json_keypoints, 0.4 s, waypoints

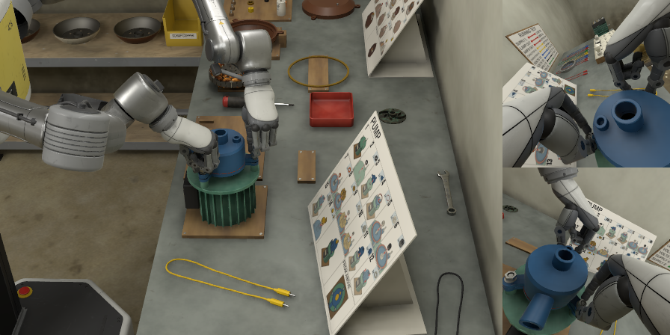R 557 -113 173, 2 13 -99, 99 -17 0, 3, tips 16 36 135, 17 65 136, 7 47 80, -11 44 71. L 666 -49 173, -10 -3 -99, -35 94 1, 2, tips 16 -37 134, 17 -62 134, 7 -47 79, -11 -44 70. Base. Camera 798 -1569 1246, -7 80 -59, 100 6 -4
{"right": {"points": [554.5, -128.0, 292.2, 545.4, -110.9, 173.2, 568.1, -114.7, 173.1], "thumb": [16.2, 36.5, 134.5], "index": [16.8, 64.8, 135.7], "middle": [6.8, 46.6, 79.9], "ring": [-10.7, 43.7, 71.1]}, "left": {"points": [678.8, -45.6, 292.4, 662.6, -39.2, 173.2, 670.1, -59.4, 173.0], "thumb": [16.3, -36.8, 133.8], "index": [17.2, -62.2, 134.4], "middle": [6.8, -46.8, 78.7], "ring": [-10.7, -43.5, 69.7]}, "base": [0.0, 0.0, 0.000]}

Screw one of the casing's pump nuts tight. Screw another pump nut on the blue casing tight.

{"right": {"points": [545.8, -120.4, 292.1, 550.6, -103.3, 173.0, 563.3, -118.8, 173.0], "thumb": [17.2, 48.3, 130.6], "index": [18.8, 53.4, 131.6], "middle": [6.8, 46.7, 75.3], "ring": [-10.7, 43.7, 68.1]}, "left": {"points": [679.7, -54.6, 292.5, 670.1, -39.7, 173.4, 663.0, -58.4, 173.3], "thumb": [18.5, -58.9, 125.4], "index": [21.1, -42.6, 125.9], "middle": [6.5, -47.0, 75.5], "ring": [-10.6, -43.5, 67.7]}, "base": [0.2, 0.1, 0.000]}
